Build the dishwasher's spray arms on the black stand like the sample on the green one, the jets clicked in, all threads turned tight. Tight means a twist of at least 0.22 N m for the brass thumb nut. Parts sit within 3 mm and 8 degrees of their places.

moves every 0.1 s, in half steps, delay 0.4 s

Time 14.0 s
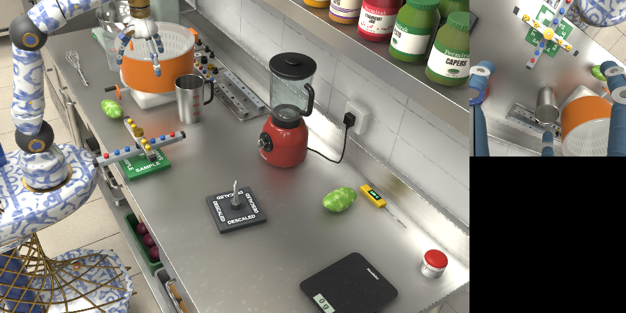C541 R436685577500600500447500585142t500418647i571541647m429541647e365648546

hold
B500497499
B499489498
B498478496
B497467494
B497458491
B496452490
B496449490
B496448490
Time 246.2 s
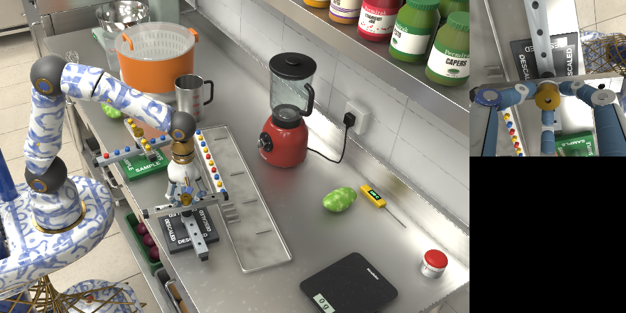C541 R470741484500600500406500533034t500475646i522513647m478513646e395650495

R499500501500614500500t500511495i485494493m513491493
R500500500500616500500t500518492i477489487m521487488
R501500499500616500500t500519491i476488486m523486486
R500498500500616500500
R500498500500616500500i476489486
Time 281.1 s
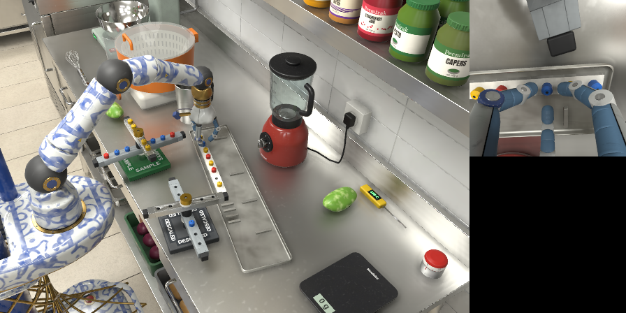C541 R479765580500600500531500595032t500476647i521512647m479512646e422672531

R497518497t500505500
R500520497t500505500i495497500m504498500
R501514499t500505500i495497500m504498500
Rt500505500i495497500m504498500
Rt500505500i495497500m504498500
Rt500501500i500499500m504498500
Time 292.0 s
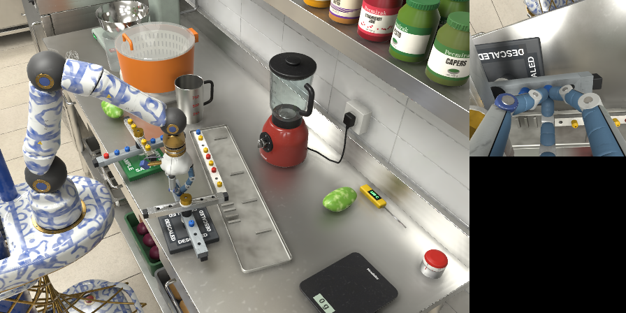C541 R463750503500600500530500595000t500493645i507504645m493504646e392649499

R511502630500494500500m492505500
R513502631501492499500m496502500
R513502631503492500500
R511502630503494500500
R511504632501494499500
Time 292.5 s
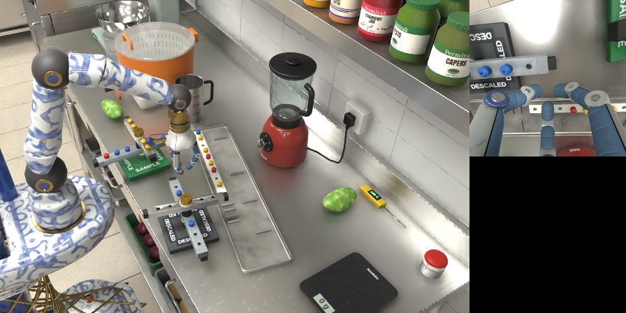C541 R465745524500600499526501596024t500480647i518510646m483510647e395650503

R511506630501492499500
R511518627501492499500
R512536618501494499500
R510554604501496499500
R508562587503496500500
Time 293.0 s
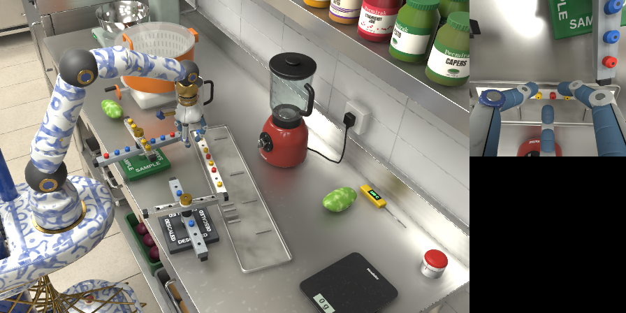C541 R469745558500600499521501598031t500477647i521512647m479512647e407656515

R507560571503496500500
R507554558501496499500
R505542541
R504528529501498499500
R504512513
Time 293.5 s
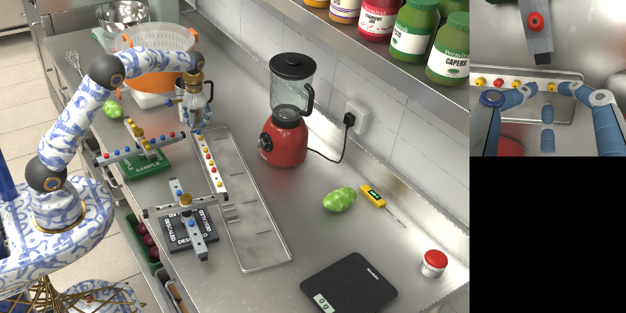C541 R472755587499600499515501599031t500477647i521512647m479512647e418669532

R501504504
hold
hold
hold
R499510499t500504500i497499500m502499500
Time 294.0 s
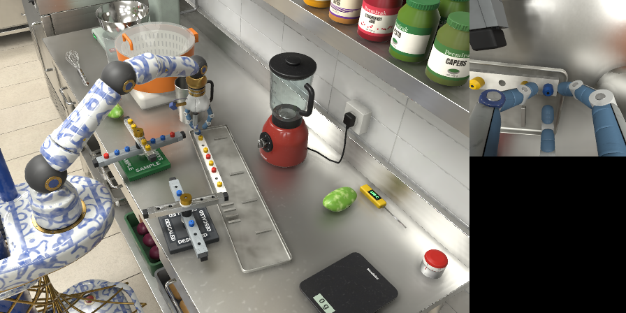C541 R474765597500600500513501599031t500477647i521512647m479512647e423678540

R499520499t500506500i495498500m504498500
R500520500t500506500
R500514500t500506500i495497500m504497500
Rt500506500i495497500m504497500
Rt500506500m504497500
Rt500506500i495497500m505498500
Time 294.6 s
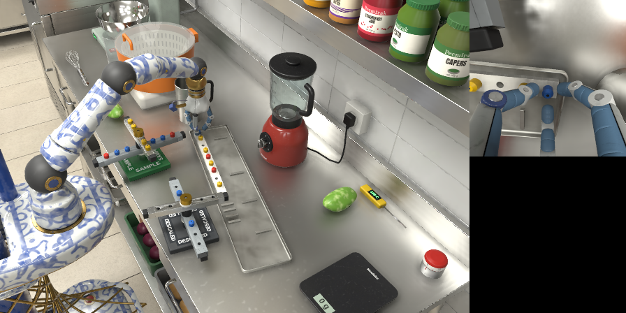C541 R473767597500600500513500599027t500480647i519511647m481511647e423678540

Rt500500499i499499500m505498500
Rt500505497i495497497m504498497
Rt500509495i490494494m509495494
R500494500t500513493i485492491m513492491
R500480500t500513494
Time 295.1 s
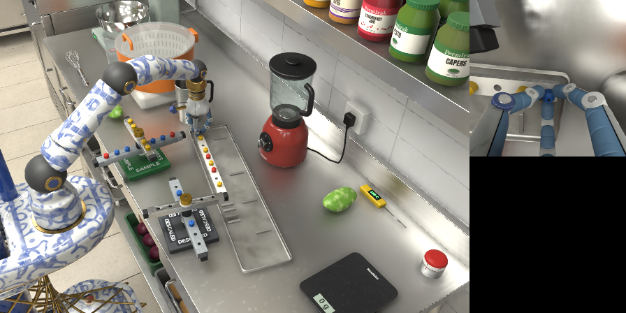C541 R473768597500600500513500599014t500487648i514508647m486508647e423679540

R501460499
R500448492t500511495
R502444458
R506448422500498500500
R506450393
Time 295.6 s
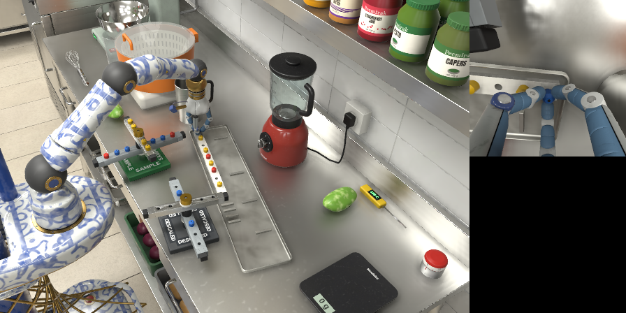C541 R473767597500600500513500599011t500488646i512507646m487507646e423678540

R505454380500498500500
R506460371
R507464367499498501500
R507466367499496501500
R506468366
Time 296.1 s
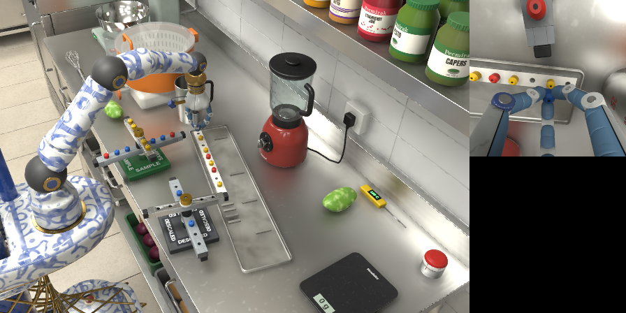C541 R474754583500600500512500599011t500488647i512508646m487507646e418668529

R506468366499498501500
R507468367499498501500
R507468367
R506468369499498501500
R507466367499498501500
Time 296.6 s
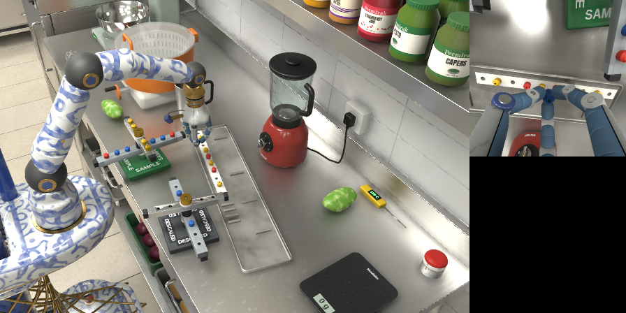C541 R475744549501600501510499600011t500488647i512508646m487507646e408656511

R506468369499496501500
R506468369
R506470369497498500500
R507484370497498500500
R507504376
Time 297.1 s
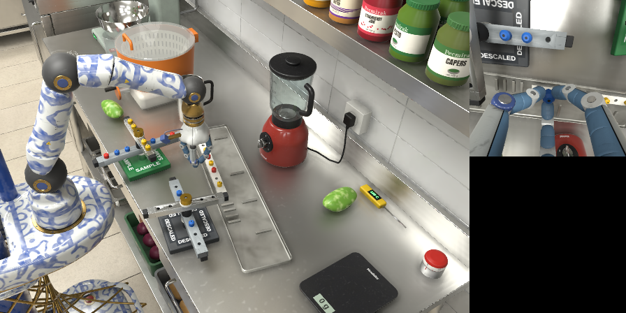C541 R475736515500600501508499600011t500488647i512508646m487507646e399651500

R504538394499498501500
R505564418
R503574441
R503568455i487491492
R502552469499498499500
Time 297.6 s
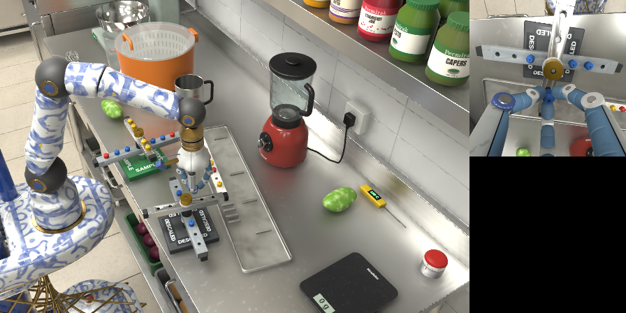C541 R476731481500600501506499600011t500488647i512508646m487507646e398651493

R501536480
R499518490
hold
hold
hold
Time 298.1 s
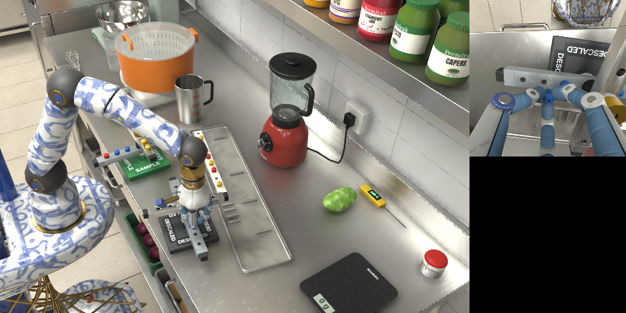C541 R477747466500600501505500600011t500488647i512507646m487507646e406654488

hold
R500504500
R501506499
R500508497
R499508499
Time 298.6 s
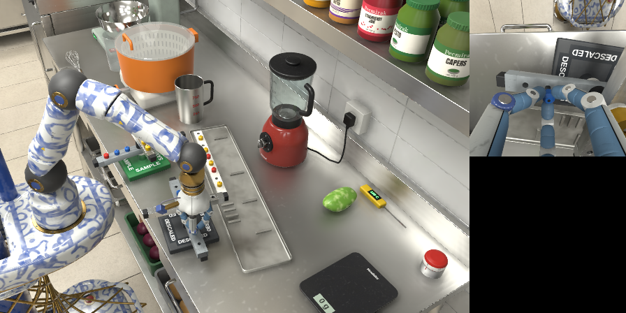C541 R477750464500600500504500600011t500488647i512507646m487507646e406655488

R500510500
R500508500
R500508500
R500508500
hold
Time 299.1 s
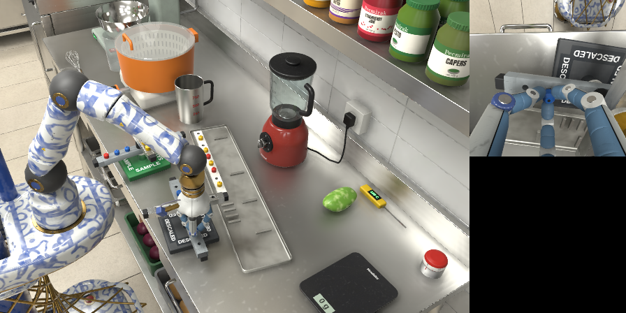C541 R476752464500600500504500600011t500488647i512507646m487507646e407655487

hold
hold
Rt500508496i490493494m509494495
Rt500503499i496498499m503498499
Rt500499500i501500500m499500500
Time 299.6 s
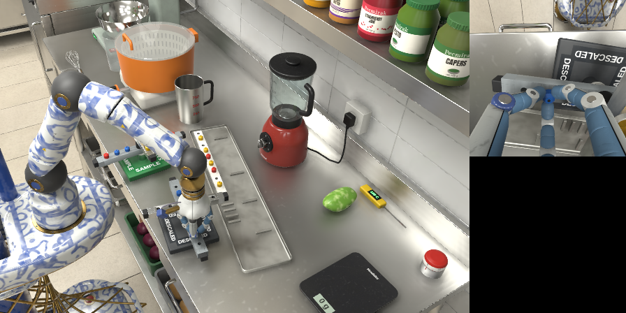C541 R477753464500600500504500600011t500488647i512507646m487507646e408655487

Rt500499500i501501500m499501500
Rt500498500i502501500m499501500
Rt500498500i502501500m498501500
Rt500494500i504502500m496502500
hold
Ri502501500m498501500
Rm501500500
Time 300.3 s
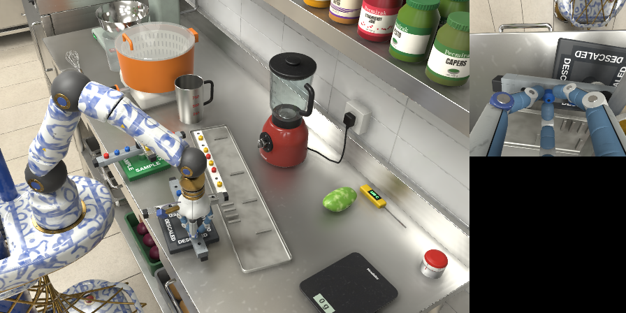C541 R477753464500600500504500600015t500486647i514508647m485508646e408655487

R500498500m501500500
R500490500
R500480500
R500484500
hold
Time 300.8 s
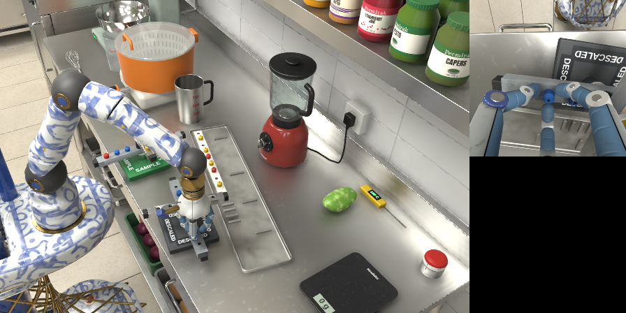C541 R477753464500600500504500600024t500480647i517510647m482510646e408655487

hold
Rt500504499i497498500m502499500
R500500503t500506499i495497500m504498500
hold
Rt500505500i495497500m504498500
R500502500t500504500i495497499m504497500
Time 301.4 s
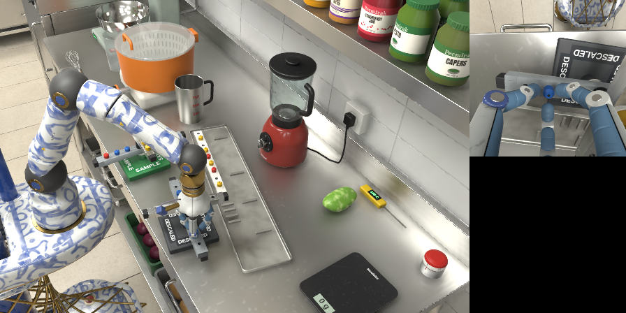C541 R477751464500600500504500600024t500480647i517510647m483510646e407655487

R500506500t500504500i495497499m504497500
R500510500t500504500i495497500m504497500
R500510500t500499500i500500501m504498500
R501514501t500505497i493496496m507496496
R501520501
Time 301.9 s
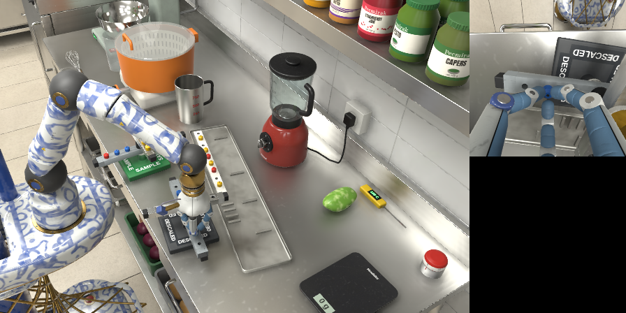C541 R477751464500600500504500600009t500488646i511506647m488507647e407655487

R500522500
R500526500
R500528500
R503500500
R503500500
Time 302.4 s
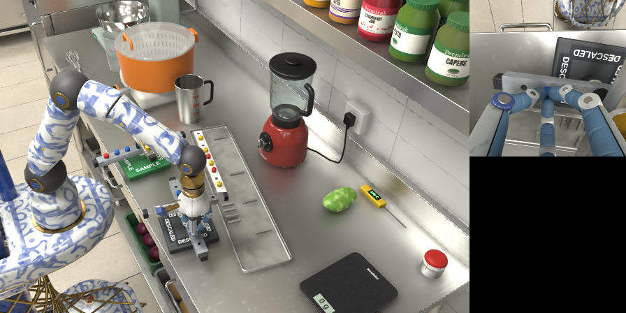C541 R477752465501600500504500600006t500489646i509505646m490506646e407655487

hold
Rm505497498
hold
hold
R500482500t500504499i494497497m504498498
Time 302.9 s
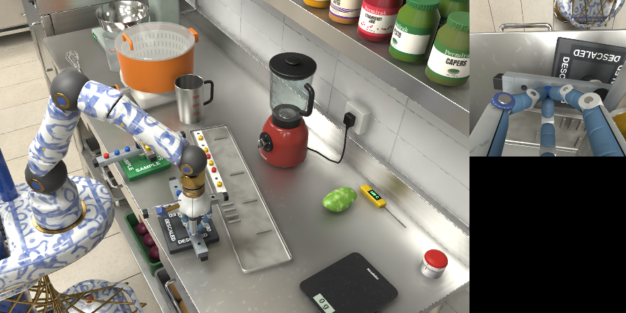C541 R477752465500600500504500600006t500489645i510505646m490505646e407655487

R501456501500502500500t500502499i497499499m502499499
R505432517500506500500t500498501i502501501m498501501
R509422537500510500500t500491501i509505501m492505501
R517430568500518500500t500486501i513507501m488507501
R522448593500526500500t500488501i511507501
R526484611500530500500t500492501m493504501
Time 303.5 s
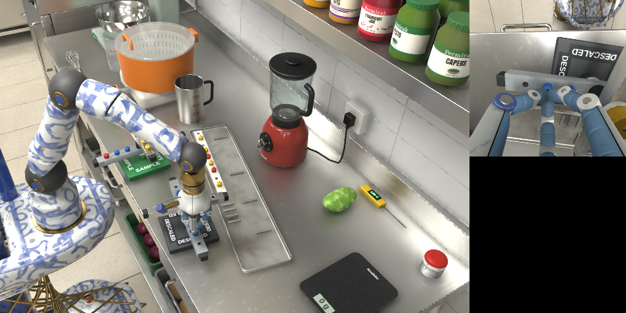C541 R477748465500600500505500600001t500492645i507504645m492504645e406654488

R528516615500532500500
R528538615501532501500
R526546613501530501500i501500500
R524560605501528499500
R522574596501526499500
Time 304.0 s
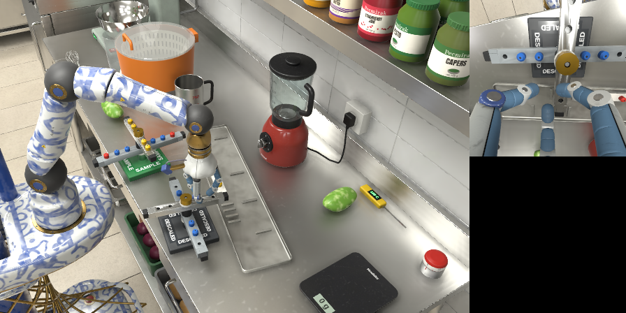C541 R482733483500600499522500597028t500477646i519511646m481511646e404653494

R518578583501524499500
R517574573501520499500
R514564560501518499500
R513554550501514499500
R509540537501510499500
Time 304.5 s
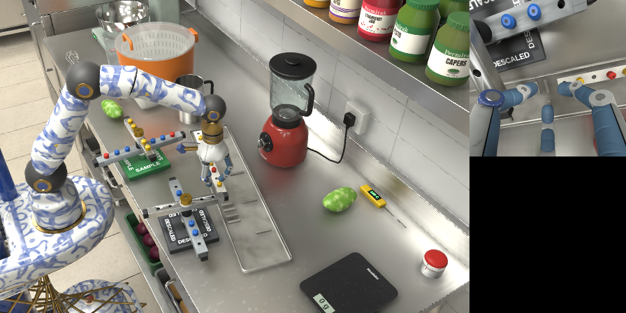C541 R489747511500600500547501588031t500476647i521512647m480512647e414658502

R507526526500506500500
R502512511500504500500
R500504503
hold
R500500500
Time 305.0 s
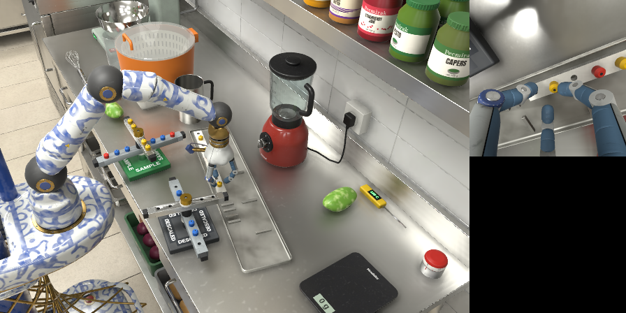C541 R493763526500600500560500580031t500476647i521512647m480512647e423665510

R500502500t500504500i497499500m503499500
R499510501t500506500i496498500m505497500
R500520503i496498500
R501520501t500506500i496497500m505497500
R500514500t500506500i496497500m505497500
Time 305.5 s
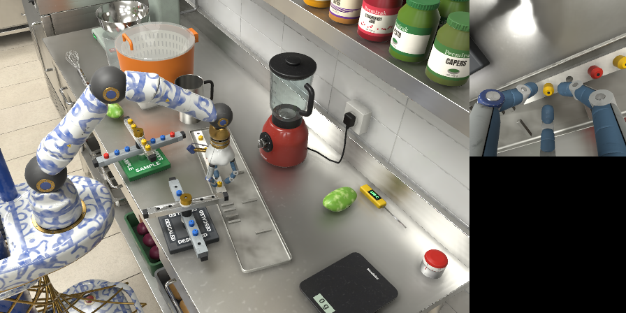C541 R493765528500600500561500579031t500476647i521512647m480512647e424666511

R499506499t500506500i496497500m505497500
Rt500506500i495497500m505497500
Rt500500499i495498500m500500499
Rt500504498i496498498m504497498
Rt500508495i491495494m510494494
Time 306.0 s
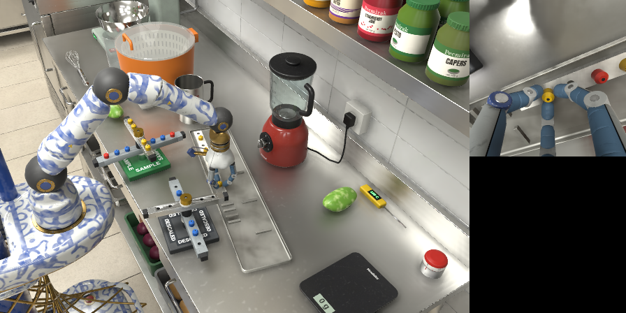C541 R493768528500600500561500579016t500485647i515508647m486508647e425667511

R500500500t500513494i487493492m515491492
R500492500m515491491
R500480500t500510495i489494494m513493493
R500464500
R496450496499502499500i489493494m513492493
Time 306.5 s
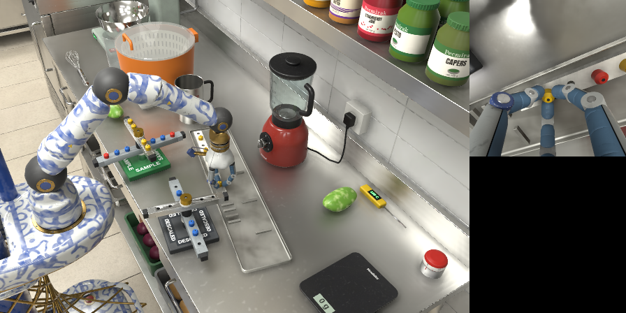C541 R493768528500600500561500579012t500487647i513507646m487507647e425667511

R483440475499512499500
R466434450500522500500
R452432428501532501500
R445432418500538500500t500511495i487492493m514491492
R441430413500540500500
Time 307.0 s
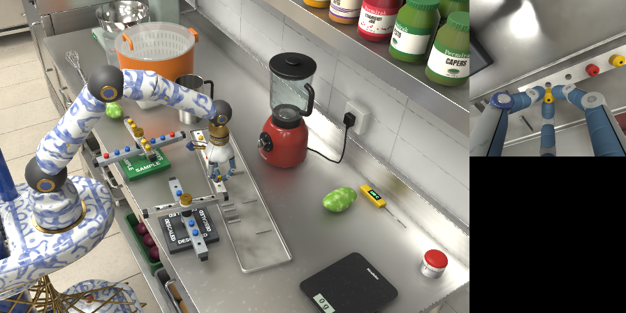C541 R493760527500600499562500578011t500487646i513507646m488507647e422664511

R440430412499542501500
R440430412500542503500
R441436413500540503500
R442454415499540501500
R445478418499538501500
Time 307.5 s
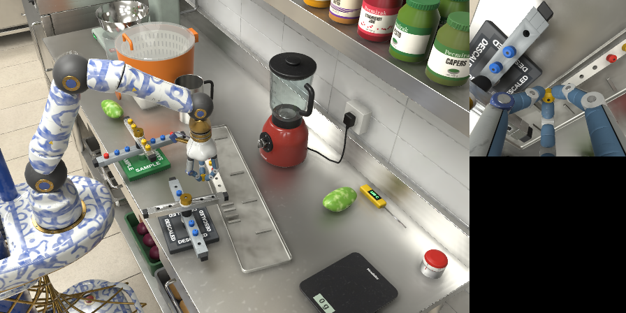C541 R479743508501600500583499556011t500487647i513507646m488507647e405653503

R453510432499532501500
R463532447499524501500
R476534465499516501500
R484526476499510501500
R492514488
